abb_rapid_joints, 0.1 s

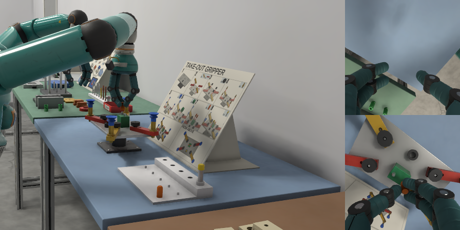R joints 134 50 -78 91 110 -95 -64, 501 -43 994, 1 0 -100, -72 70 0, 1, tips 0 -10 146, 12 8 147, -12 9 147. L joints 134 104 -81 121 -64 101 -94, 392 334 1005, 0 0 -100, -78 -63 0, 41, tips 0 30 145, 12 -29 146, -12 -29 146. Torso joints 365. Base. Camera 250 -1367 1217, 29 94 -19, 96 -29 5
T_ROB_R: MoveAbsJ [134.1,50.0,-78.2,91.4,110.3,-95.4,-63.9], vmax, fine, tool0;
T_ROB_R: g_MoveTo 1.1;
T_ROB_R: Set_thumb [0.0,-9.5,145.6];
T_ROB_R: Set_index [11.5,8.2,146.5];
T_ROB_R: Set_middle [-11.5,9.1,146.7];
T_ROB_L: MoveAbsJ [134.1,104.5,-81.1,120.5,-64.3,101.0,-93.9], vmax, fine, tool0;
T_ROB_L: g_MoveTo 41.4;
T_ROB_L: Set_thumb [0.0,29.8,145.3];
T_ROB_L: Set_index [11.5,-28.8,146.2];
T_ROB_L: Set_middle [-11.5,-28.5,146.4];
Set_torso [365.3];
Set_base [0.0,0.0,0.0];

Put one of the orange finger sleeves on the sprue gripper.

T_ROB_R: MoveAbsJ [133.6,50.7,-77.7,91.4,110.8,-95.0,-64.4], vmax, fine, tool0;
T_ROB_R: g_MoveTo 0.0;
T_ROB_R: Set_thumb [0.0,-4.9,143.6];
T_ROB_R: Set_index [11.5,5.8,145.5];
T_ROB_R: Set_middle [-11.5,4.1,145.5];
T_ROB_L: g_MoveTo 41.2;
T_ROB_L: Set_thumb [0.0,29.3,145.8];
T_ROB_L: Set_index [11.5,-29.0,146.2];
T_ROB_L: Set_middle [-11.5,-27.9,146.7];
Set_base [0.1,0.0,0.0];
